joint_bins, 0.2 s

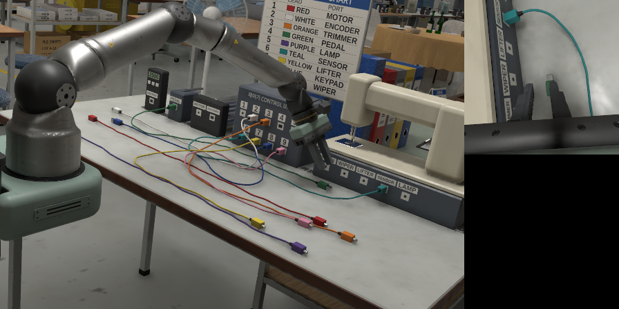R joints -9 67 -45 66 17 39 82, 730 -260 872, 19 -52 -83, -96 8 -28, 22. Torso joints 514. Base. Camera -615 -978 1364, 75 58 -32, 64 -76 14

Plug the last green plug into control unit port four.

135 136 131 111 125 147 122 50 128 128 128 128
